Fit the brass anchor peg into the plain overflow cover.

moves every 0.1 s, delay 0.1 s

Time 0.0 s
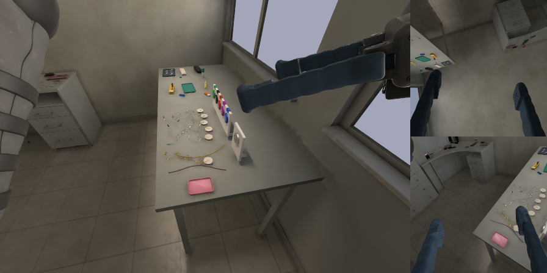C542 R522526310429548551560504580124e621553306 L360524315475550583408460496124e448500304

hold
R500505505 L495502508499499501500
R501511512500498501492 L487504521498499502497
R502520520500497501500 L479508537497498504500
R502527526500496502485 L473510549497497505495
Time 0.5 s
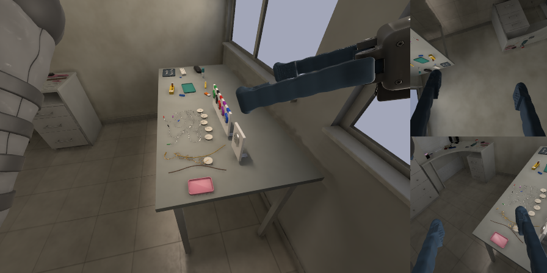C542 R522528312428548550559505581117e622555306 L357525320473551582409459496124e448502306

R502533528500496503500 L471512555497496507500e495546526
R502537530501495503492 L470513560497496508500e494550526
R502541529502496503500 L472515562498496508495e494553524
R502542528502496504492 L474515563499496508494
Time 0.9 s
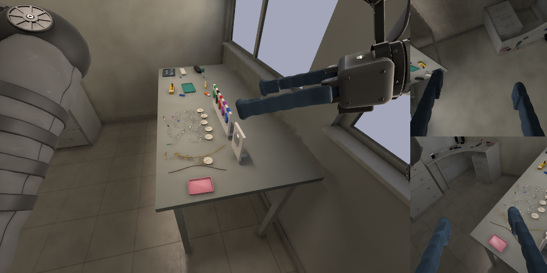C542 R523541323423545545553506584100e625578298 L346530341466553578413451495116e444520315

R502543526503497504500 L476517563500495509500
R503544525503498504492e499555466 L478518564500495509497
R503545523504499504500 L481520564500496510500
R502546521504499505492 L484521564501496510500
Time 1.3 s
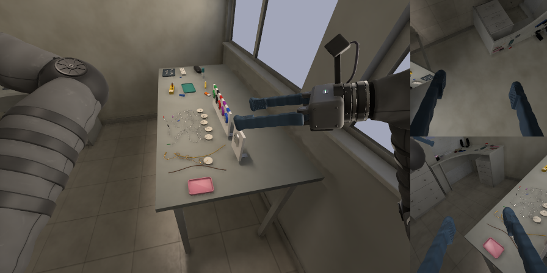C542 R523555331419540544550506586084e626592289 L339535360458551575417444492110e443532319

R502546521504500505500 L488522564502496510500
R503546520504500505492 L491524565503496510495e496555504
R503546519504501505500 L494527564505497511500
R503547518505501505492 L497530563506498512497
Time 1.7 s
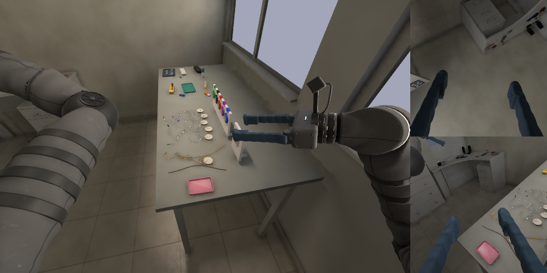C542 R524571339417532545549505587068e623609275 L334543383450545574425436488105e441549322

R503547518505502505500e482536459 L501532561507498513500
R502548518505503505492 L505533560508499513497
R502547518505503505500 L510537558509500513500
R502547518505504506492 L514539555511502514500
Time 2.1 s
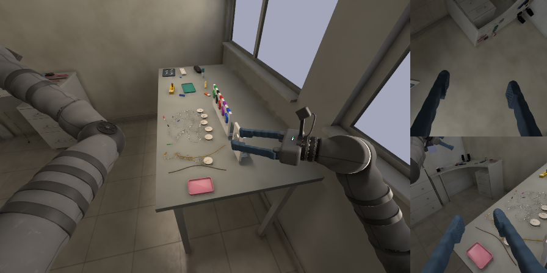C542 R525589346416523549551502586052e616625257 L335556406442530576436426481099e439571320

R502547518505504506500 L520542550512503514500
R501546517505504506492 L526544545512505515495
R500543516505504506500 L532545539513508514500e488561475
R500540515505504506492 L536546534513511514497e478564469
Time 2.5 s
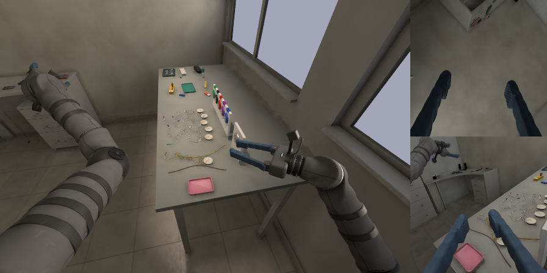C542 R525603351416514553553501585036e610631249 L342568421442513580446420474094e438585317

R498535514505504506500 L537546528513514513500
R497530513504504506492 L538544523511518513500
R495524512504503505500 L538541516508521511500
R493519510504502504500 L538538511504523509495
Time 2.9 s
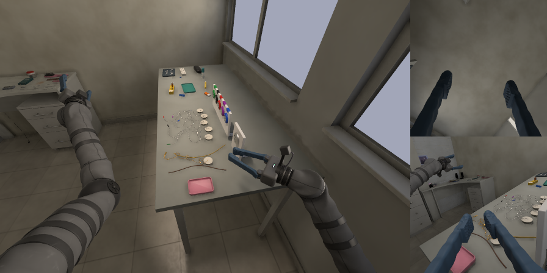C542 R525615356418505557557501582020e601636242 L354583431455493589454416470091e429605306

R495513507503501503500 L538534505499524507500
L539528501496525506497
R499502501 L538524496492525504500
L539521493489524503497
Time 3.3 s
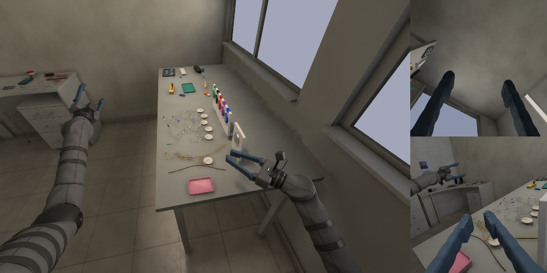C542 R523619358418500558558500582020e596639241 L367593433481490598455412482083e406613292

L539518489486522502500e434466474
L541513487484521502497
L543511484482519502500
L544511483481518502500
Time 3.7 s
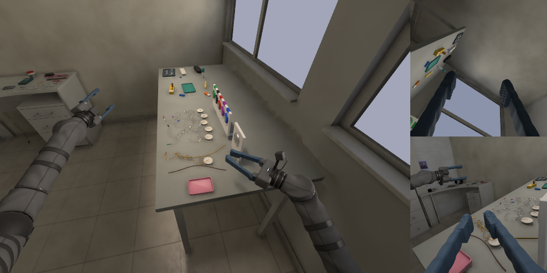C542 R523619358418500558558500582020e596639242 L381600430507509599456411511077e381602282

L545511481480517502500
L544513481480516502495
L544516480479515502500
L544520479478514502497
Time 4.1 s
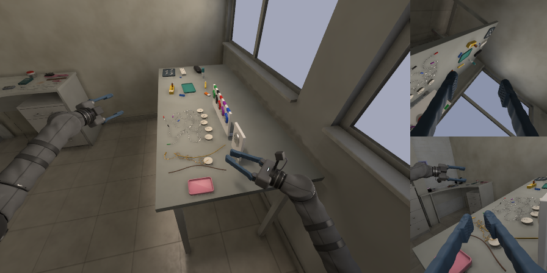C542 R523619358418500558558500582020e596639242 L394604424522528593461415535072e376597280

L543522478478513502500
L543524478478512502500
L542525477478511502500
L542524476478511503495
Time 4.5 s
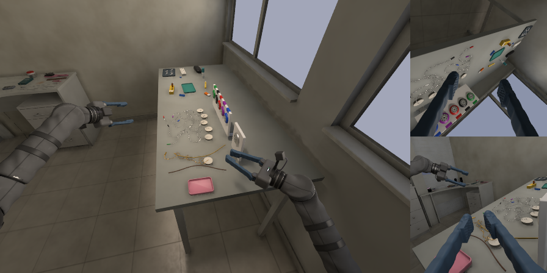C542 R523619358418500558558500582020e596639242 L411613416535554577471428563069e376591284

L542525475477510503500
L542525474477510503497
L543526474477509504500
L543525473477509504497
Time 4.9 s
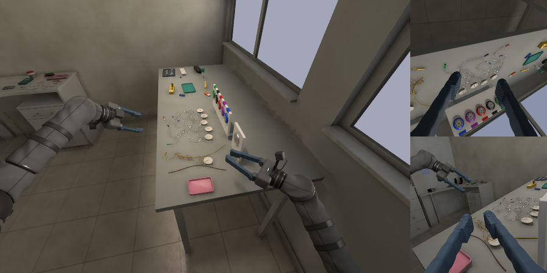C542 R523619358419500558558500581020e596639242 L424620408540571558480444581061e378589289

L542526473477509504500
L542526472477508504500
L542526472478508505500
L541524472478507505495
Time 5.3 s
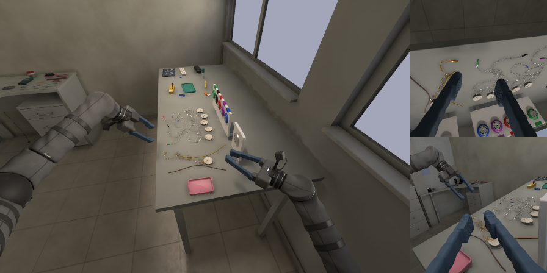C542 R523619358419500558558500581020e596639242 L439630399541585533491468594058e386586297

L538522474480507505500
L534520476481506504497
L528517480485505504500
L523514484488504503500
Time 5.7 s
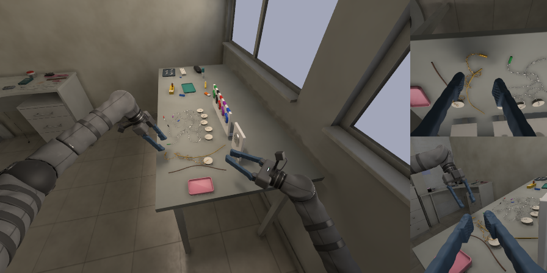C542 R523619358419500558558500581020e596639242 L452637390538592509500490600050e396584305

L515509489492503502500
L509505494495501501500
hold
hold
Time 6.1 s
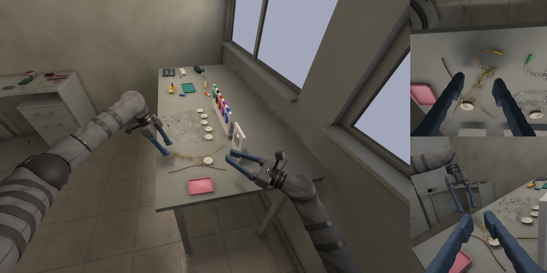C542 R523619358418500558558500582020e596639241 L457640386536593499503500600050e403583309

L500500500
L500500500500500500466
L501506500
L503516499500498500500
L505526499
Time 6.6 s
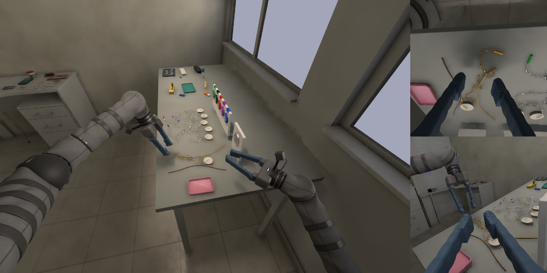C542 R523619358418500558558500582020e596639242 L457641386536593499503500600037e403583309

L505530499500497500500
L504528499
L502524500
L500519500
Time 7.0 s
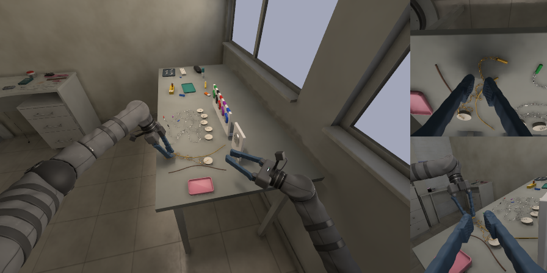C542 R523619358418500558558500582020e596639241 L459652386536593499500501600016e405589308

L500514500
L500511500
L500510500
L500507500
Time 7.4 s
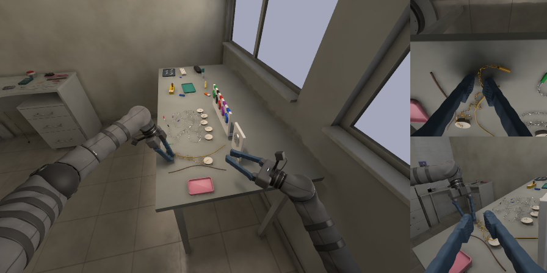C542 R523619358418500558558500582020e596639242 L459656386536593500500500600016e406590308

L500504500501500501484
hold
hold
hold
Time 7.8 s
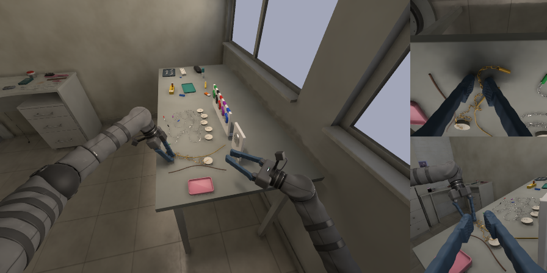C542 R523619358418500558558500582020e596639242 L459657386535594500500500600009e406591308

hold
hold
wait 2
L500497501501502501500
L499492501503505502500
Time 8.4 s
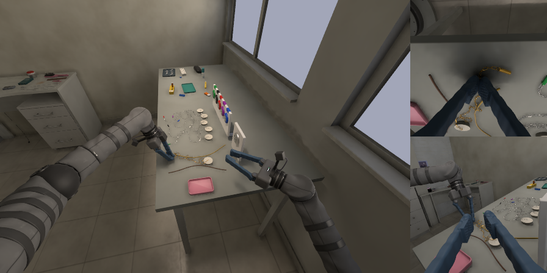C542 R523619358418500558558500582020e596639242 L459657386535594500500500600000e406591308

L499486503505509504500
L499481503507512505500
L500478506508514507500
L500478507509515507500
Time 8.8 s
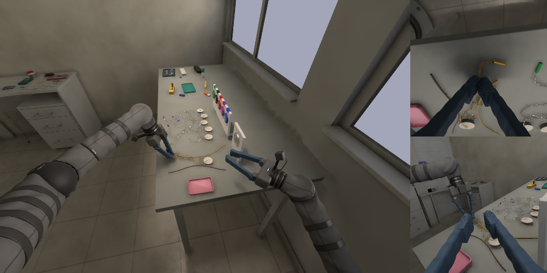C542 R523619358418500558558500582020e596639242 L458652387531595503511494599000e406589308

L500483505506511506500
hold
hold
hold
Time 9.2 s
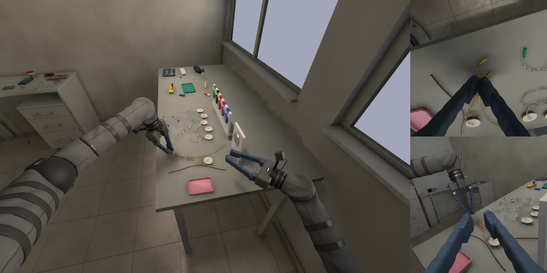C542 R523619358418500558558500582020e596639242 L458647388525597506523488597000e405586309

hold
hold
hold
L500492505504506502500
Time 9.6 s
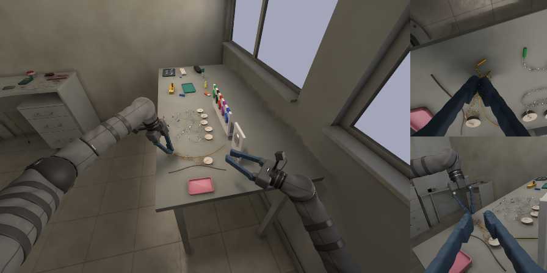C542 R523619358418500558558500582020e596639242 L458647388525597506523488597000e406586309

L501484509507512505500
L501478514510517508500
L502478515510518509500
L502480517511518509500
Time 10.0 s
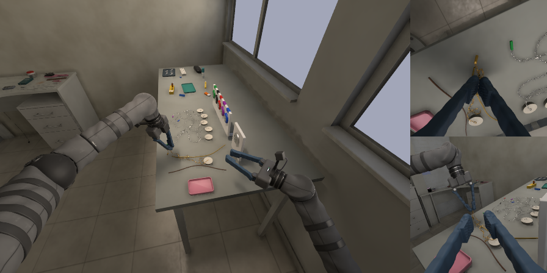C542 R523619358418500558558500582020e596639242 L459642391520597511537482591000e406584310

L503480518511518509500
L504482519511517509500
L505482521510517509500
L506484522510517509500
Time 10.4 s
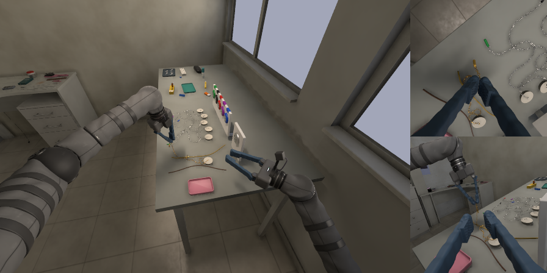C542 R523619358418500558558500582020e596639241 L460635398513597520558476578000e409580313

L506485523510518509500
L508485523511517508500
L508487522510516508500
L508489520509515507500
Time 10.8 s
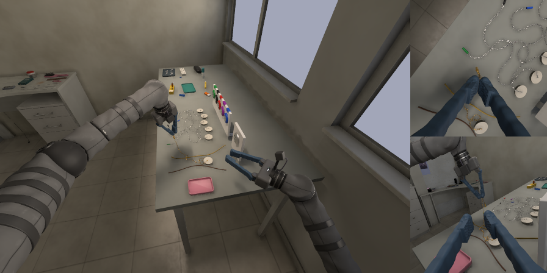C542 R523619358419500558558500581020e596639242 L462630405508595529575475561000e414577315

L508490519508513507500
L508491516507511506500
L508492514506510505500
L506494511505508504500
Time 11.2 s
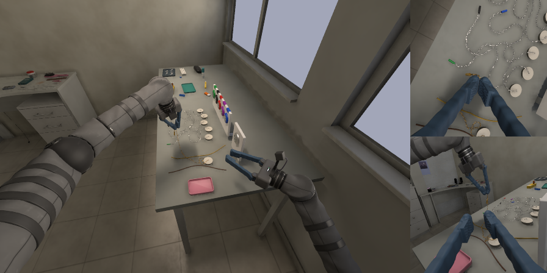C542 R523619358419500558558500581020e596639242 L465626412506593536586477546000e418576317

L505496509504506503500
L503498506503504501500
L502499503502502500500
hold
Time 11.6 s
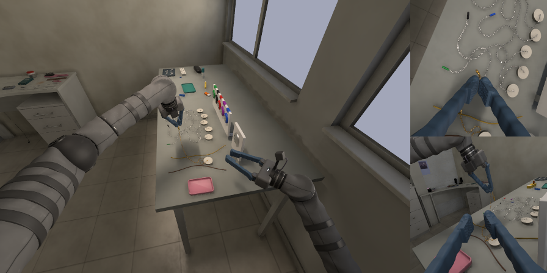C542 R523619358418500558558500582020e596639242 L466625415506591540589477539000e420575317

hold
hold
hold
hold
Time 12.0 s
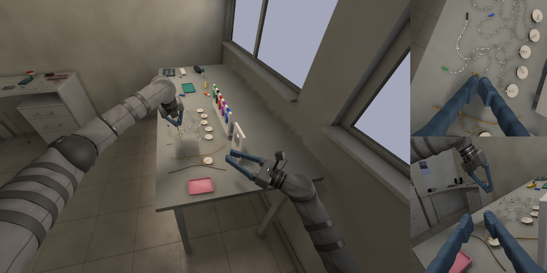C542 R523619358418500558558500582020e596639242 L466625415506591541589477538000e420575317

hold
hold
hold
hold
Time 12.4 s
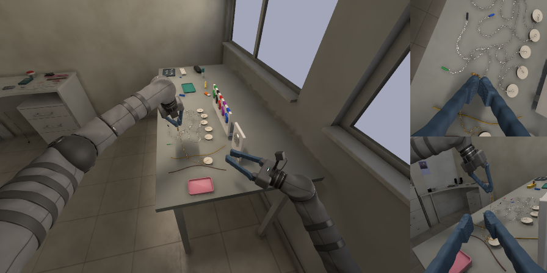C542 R523619358418500558558500582020e596639242 L466625415506591541589477539000e420575317

hold
hold
hold
hold
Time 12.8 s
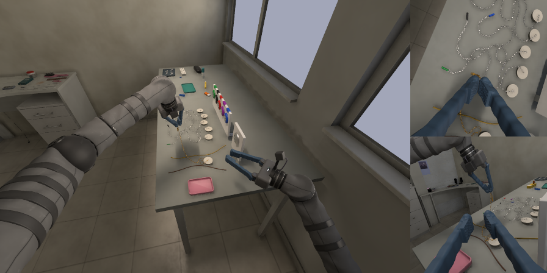C542 R523619358418500558558500582020e596639242 L466625415506591541589477539000e420575317

hold
hold
hold
hold
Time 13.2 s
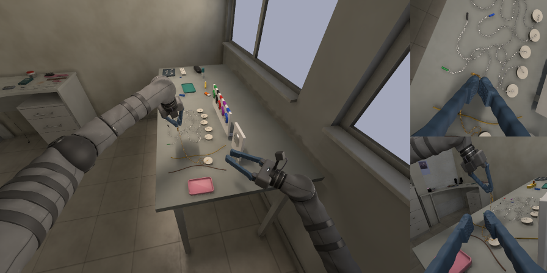C542 R523619358418500558558500582020e596639242 L466625415506591541589477539000e420575317

hold
hold
hold
hold
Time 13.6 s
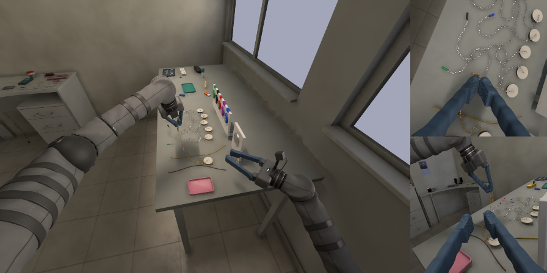C542 R523619358418500558558500582020e596639242 L466625415506591541589477539000e420575317

hold
hold
hold
hold
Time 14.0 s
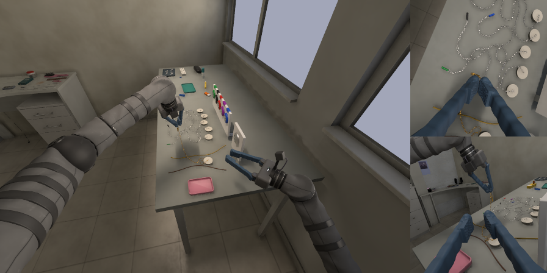C542 R523619358418500558558500582020e596639242 L466625415506591541589477539000e420575317

hold
hold
hold
hold
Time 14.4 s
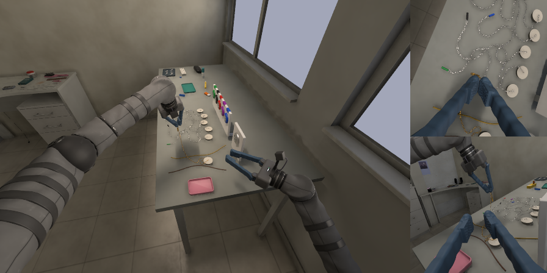C542 R523619358418500558558500582020e596639242 L466625415506591541589477539000e420575317

hold
hold
hold
hold
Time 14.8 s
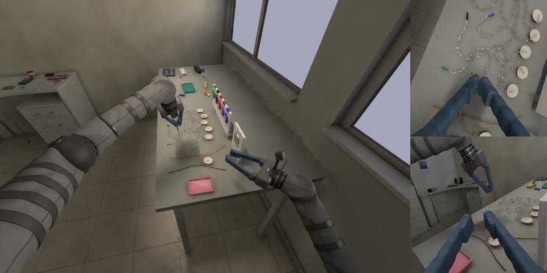C542 R523619358418500558558500582020e596639242 L466625415506591541589477539000e420575317

hold
hold
hold
hold
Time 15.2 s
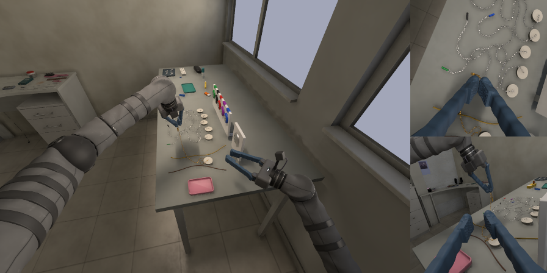C542 R523619358418500558558500582020e596639242 L466625415506591541589477539000e420575317

hold
hold
L501496499500503501500
L503491497499507502500
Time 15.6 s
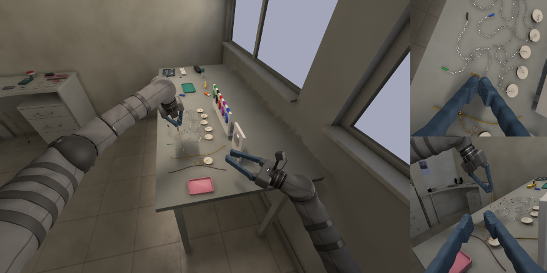C542 R523619358418500558558500582020e596639242 L466625415506591541589477538000e420575317

L505486495499512503500
L506483493499515503500
L508481492499518504500
L510480490498520504500
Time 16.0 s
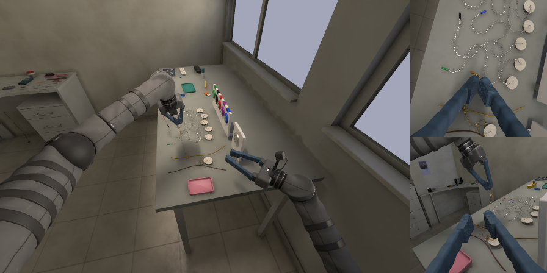C542 R523619358418500558558500582020e596639242 L468620413508592539595480526000e419573317

L512481489498521505500
L512482487499522505500
L513482487499522505500
L514483486499523505500
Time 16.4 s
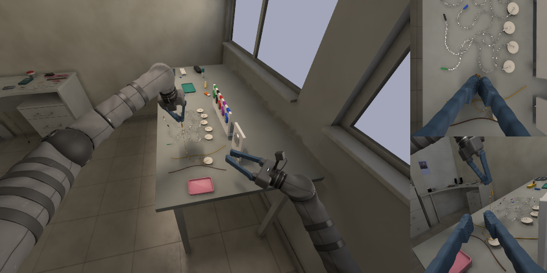C542 R523619358418500558558500582020e596639242 L472614409512593535599486501000e419570318

L515485486499523505500
L515488484500523505500
L516489484500522505500
L516490484501522505500
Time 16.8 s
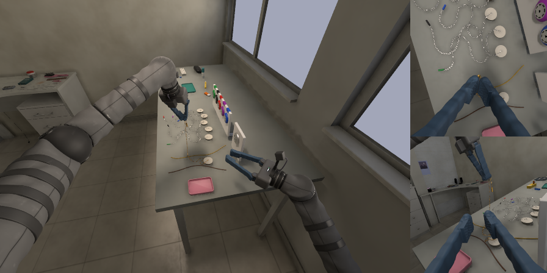C542 R523619358418500558558500582020e596639242 L477609404516594531596492473000e419568318

L517491483501522505500
L517492483501522505500
L517493482501522505500
L518494482501523505500
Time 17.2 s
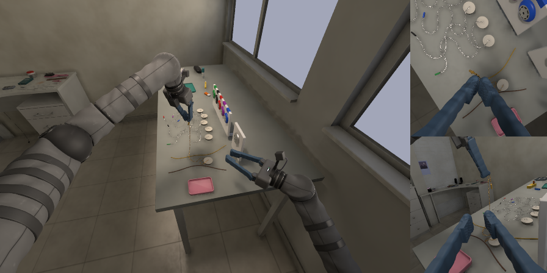C542 R523619358418500558558500582020e596639242 L483605398518594528586499449000e420568319

L518496482501523505500
L518497482502522505500
L518498481502522505500
L518500481502522504500
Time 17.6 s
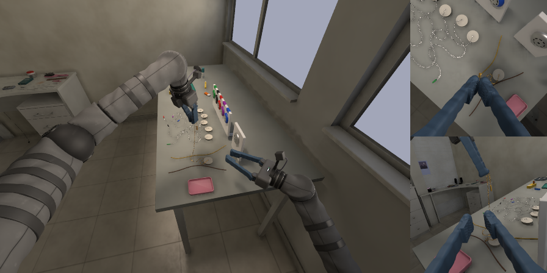C542 R523619358418500558558500582020e596639241 L489604392519595525569505428000e421568319

L518501481502523504500
L519502481502523504500
L519502481503523504500
L519503480503522504500
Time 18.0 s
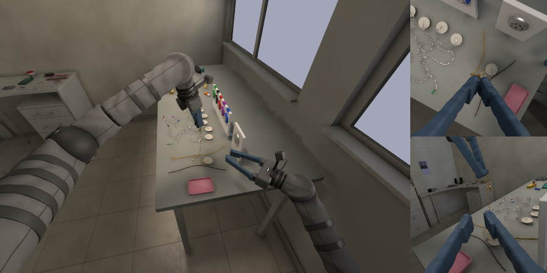C542 R523619358418500558558500582020e596639242 L496604385521595522546511412000e422569319

L518504480503522504500
L517504480503522503500
L517505481504522503500
L516506482504523503500
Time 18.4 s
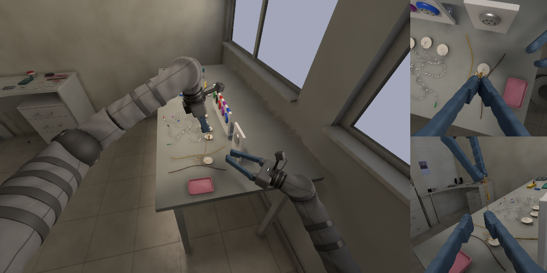C542 R523619358418500558558500582020e596639242 L503606377522595520517517403000e424572319

L517507482504523503500
L516508482504522503500
L515507482504521502500
L513507484504519502500
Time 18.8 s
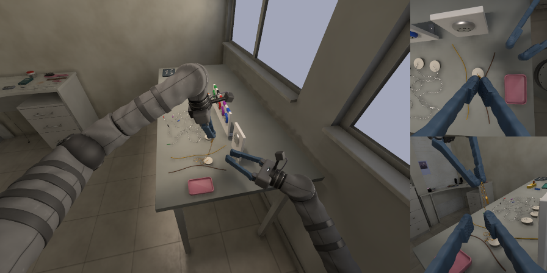C542 R523619358418500558558500582020e596639241 L508608372524595519493522403000e425574318

L511507486503517501500
L509506488503515501500
L507505491502512501500
L506505492502510501500
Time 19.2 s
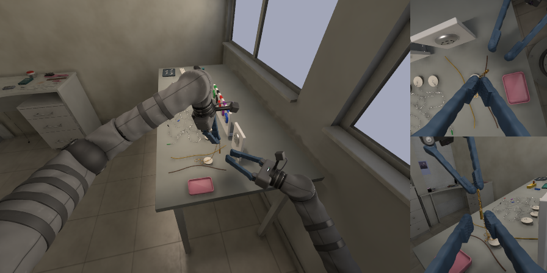C542 R523619358418500558558500582020e596639242 L511610367526595518473525407000e426578318

L505504494502508501500
L504503495501507501500
L502501497501504500500
hold
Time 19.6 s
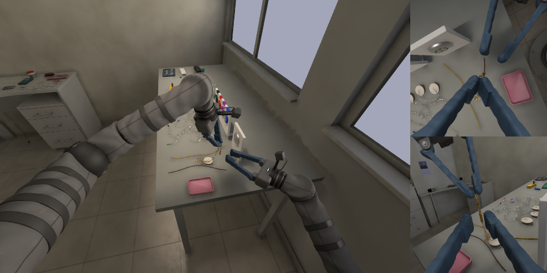C542 R523619358418500558558500582020e596639242 L513611365527595517464527411000e426579317

L500500500
hold
hold
hold
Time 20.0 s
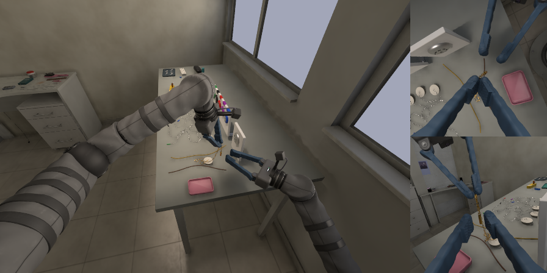C542 R523619358418500558558500582020e596639241 L513611365527595518463527411000e426580317

hold
hold
R496500504500500500495
R491501507e490503507
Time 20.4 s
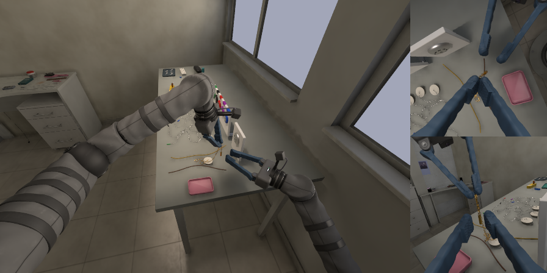C542 R523619358418500558558500582020e595639242 L513611365527595518463527411000e426580317

R486501511
R484501512
R485500511
R487500509
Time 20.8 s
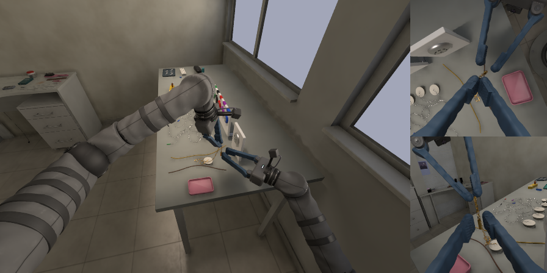C542 R518620362418500558558500582015e592640245 L513611365527595518463527411000e426580317

R491500506
R494501504
hold
R499500501
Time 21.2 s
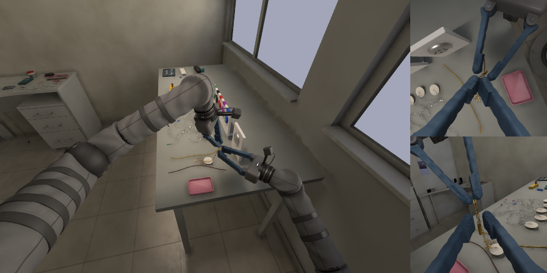C542 R515620364418500558558500582015e590640248 L513611365527595518463527411000e426580317

hold
R500500500500500500485
hold
R500500500
